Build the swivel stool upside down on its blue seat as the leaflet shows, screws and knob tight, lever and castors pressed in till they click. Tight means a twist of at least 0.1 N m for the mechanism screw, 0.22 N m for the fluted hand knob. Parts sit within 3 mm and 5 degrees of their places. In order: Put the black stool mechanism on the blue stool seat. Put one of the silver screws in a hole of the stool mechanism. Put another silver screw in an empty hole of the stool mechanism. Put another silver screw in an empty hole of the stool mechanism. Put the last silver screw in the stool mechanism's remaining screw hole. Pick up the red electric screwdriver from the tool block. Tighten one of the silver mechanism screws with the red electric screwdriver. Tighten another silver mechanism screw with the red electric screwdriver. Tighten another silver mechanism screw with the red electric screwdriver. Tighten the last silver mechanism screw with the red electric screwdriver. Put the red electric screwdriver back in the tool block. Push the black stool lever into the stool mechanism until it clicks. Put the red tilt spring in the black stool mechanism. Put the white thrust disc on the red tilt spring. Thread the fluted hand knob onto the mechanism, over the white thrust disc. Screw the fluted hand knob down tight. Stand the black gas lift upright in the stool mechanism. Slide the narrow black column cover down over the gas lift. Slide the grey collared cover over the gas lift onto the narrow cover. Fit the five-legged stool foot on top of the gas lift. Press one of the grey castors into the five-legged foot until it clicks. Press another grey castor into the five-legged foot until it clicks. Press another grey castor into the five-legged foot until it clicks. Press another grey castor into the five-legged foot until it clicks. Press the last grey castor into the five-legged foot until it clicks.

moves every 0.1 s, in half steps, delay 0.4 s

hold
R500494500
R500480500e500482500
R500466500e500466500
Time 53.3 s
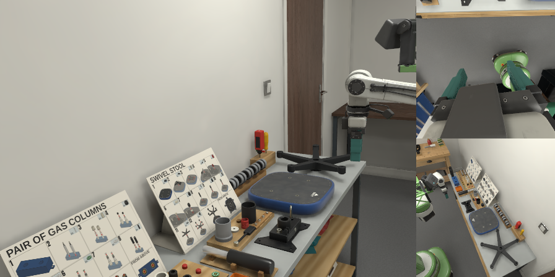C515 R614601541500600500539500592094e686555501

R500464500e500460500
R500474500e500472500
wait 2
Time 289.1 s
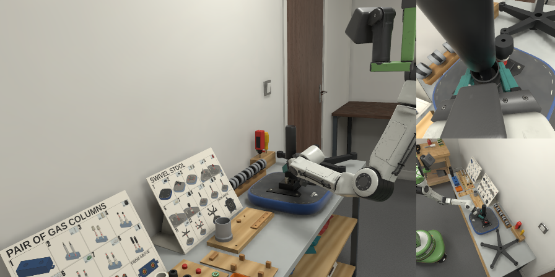C515 R585651656481550585598500522057e624621528

hold
hold
hold
R506484474
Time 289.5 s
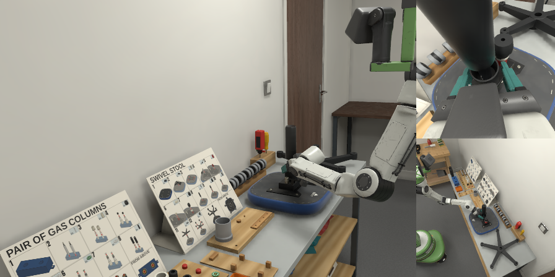C515 R585651656481550585598500522068e624621528

R512468447
R512460434
R505464432499498498503
R484472424499490498500
R461482415500482500500
R444492414500478500500
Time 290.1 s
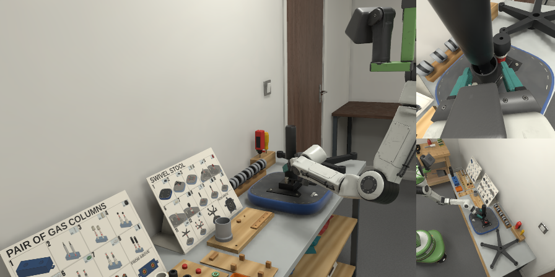C515 R586647649481550585597500522068e629623521

R433498416500476500500
R427500415500474500500e513490457
R427500415500472500500e516492463
R428500414500472500500
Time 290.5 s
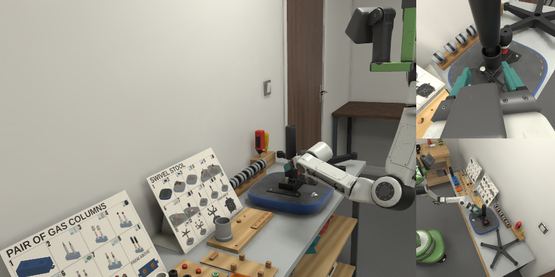C515 R581642633473550582595500531071e634622509

R430500415500474500500
R430500415500474500500
R428500414500472500500
R428500414497472500500
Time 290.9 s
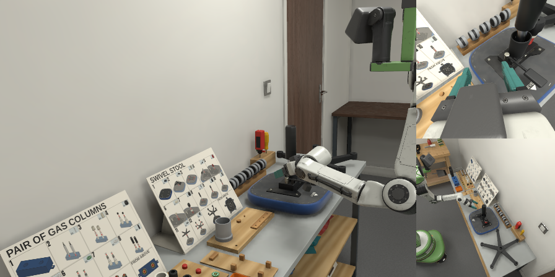C515 R566642615458550576587500549071e637620501

R430502415499472498500
R430502415500472500500e506498495
R431500414500474500500e502498493
R431504414500476500500e496498495
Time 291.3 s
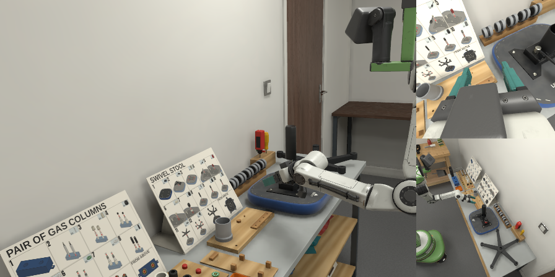C515 R549642595443550565575500567071e641620497

R433514416500478500500e493496495
R435526419498482501500e481486484
R439538426498488501500e471478475
R443550431e459468464
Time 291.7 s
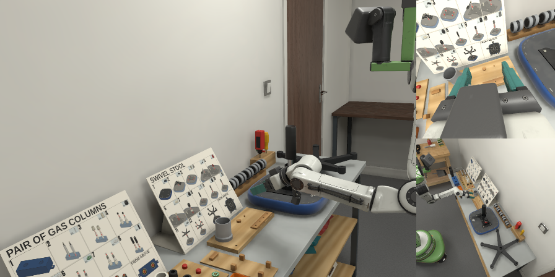C515 R536643579433550554562499578071e641620496

R449552438e452460462
R468534459e468472475
R488512484
hold
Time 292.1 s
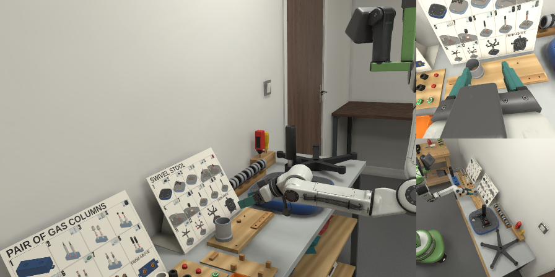C515 R523649563427551546554500584071e635615491

hold
hold
hold
hold
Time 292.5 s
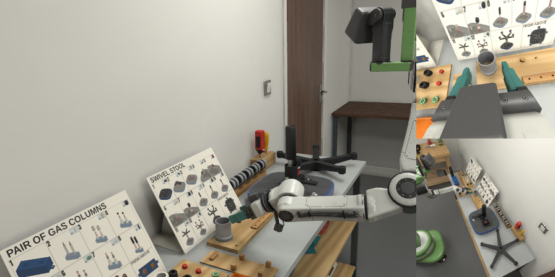C515 R517655556427550546553500585071e630611488

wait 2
R489520509
R480540517
R474546519
R475536517
R476528515
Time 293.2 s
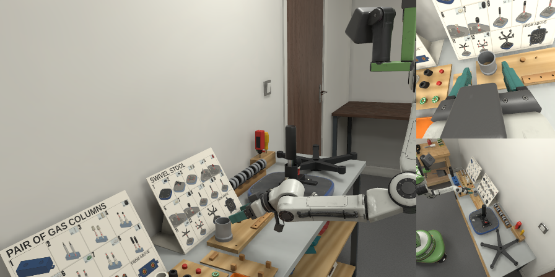C515 R516657557427550546553500585071e629611489

R476520515
R476516515e462484517
R476516515e471494525
R475516514e487512540
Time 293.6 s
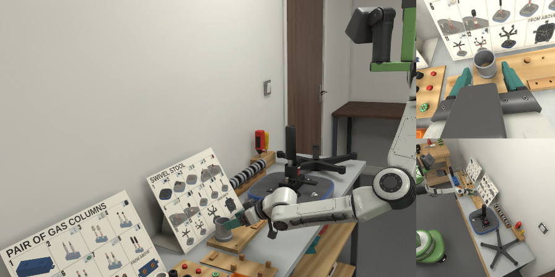C515 R511665561427551546553500585071e620608492

R478516514e502524548
R487510509e505520533
Re503508513
hold
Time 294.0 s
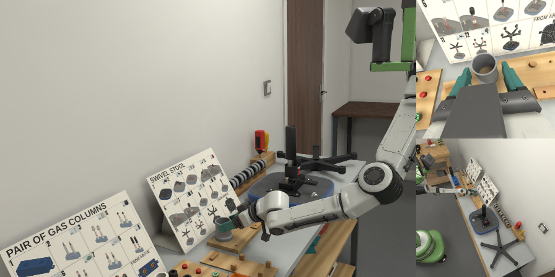C515 R506668564427551546553500585071e614607498

R501500502500500500460
R500500500500500500460
R500500500500500500460
hold
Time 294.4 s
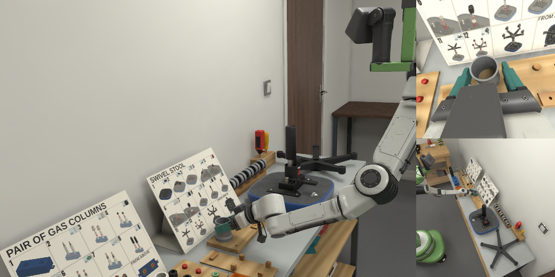C515 R504670565427550546553500585071e615610502

hold
R500498500500500500460
R500498500500500500490
R500498500500500500490
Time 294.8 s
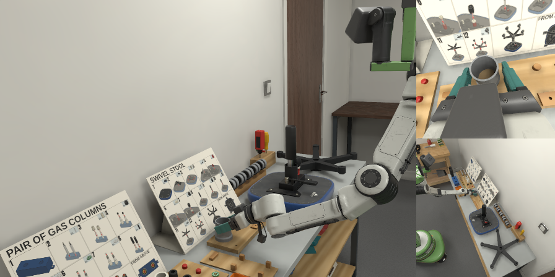C515 R504670565427551546553500585063e615610502

R500500500500500500490
hold
hold
hold
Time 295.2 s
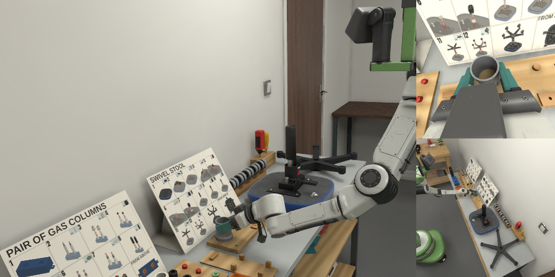C515 R504670565427551546553500585058e615610502

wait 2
R500484500e481474474
R501470502e465452453
R500460500e469454455
R504450502502502499500e505490475
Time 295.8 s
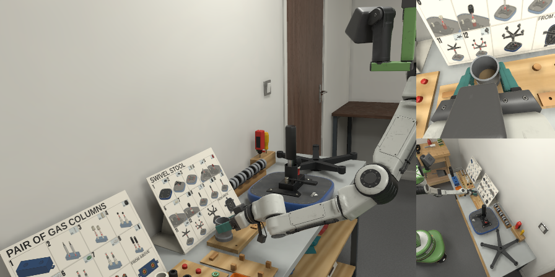C515 R504670565427551546553500585058e615610502

R502434499
R500422500500500500500
R503410503
R508400509500502500500
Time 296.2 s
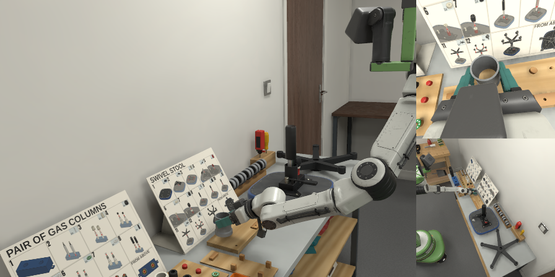C515 R504662565427550546554500584058e611603495

R521402524500504500500
R535410544500508500500
R549426560500510500500
R556436568500512500500
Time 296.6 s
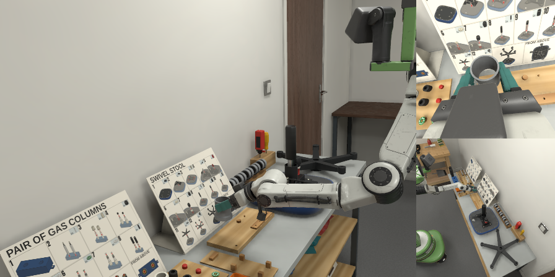C515 R505644566427550547554500584058e615605492

R561444574500514500500
R561446574500514500500e497508515
R561448574500514500500
R562448576500514500500
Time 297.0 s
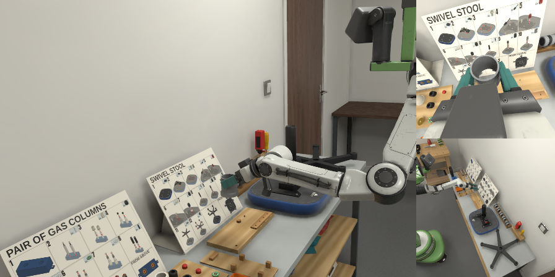C515 R514627577430551551559500581058e616605492

R562448576503514500500
R562448576503516500500
R562448576500514500500
R563446573500514500500
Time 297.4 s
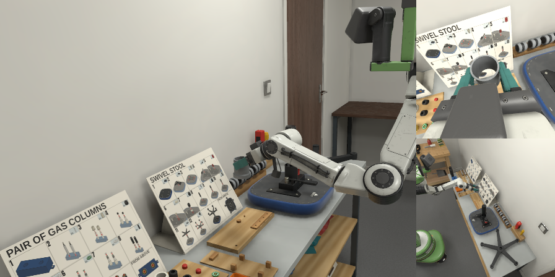C515 R527616593436551558567500574058e615606495

R564448574500514500500
R563448573500514500500
R562448576500514500500
R561448574500514500500e459482551
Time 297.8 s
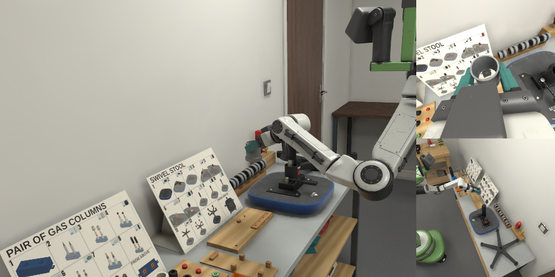C515 R542604610443550565575500566058e609605500

R564446574501514502500
R564448574501514502500
R565454576500518500500e461476562
R569464577500522500500e472486566
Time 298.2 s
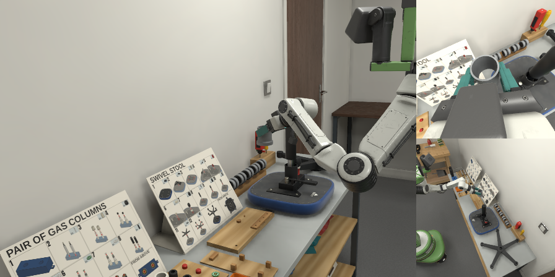C515 R554595624449551570581500559058e600601510

R572480578500528500500e482488558
R574494576502534499500e485488547
R571506573503536500500e489488539
R562510563501534502500e492492533
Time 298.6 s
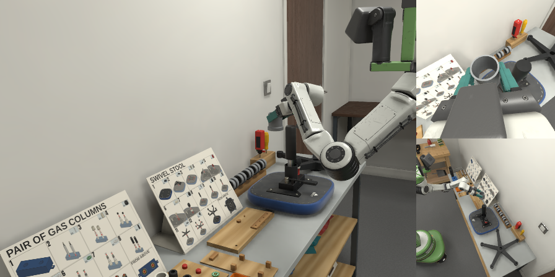C515 R568585640458550576588500548058e593596523

R537506537500522500500
R513502512
hold
hold
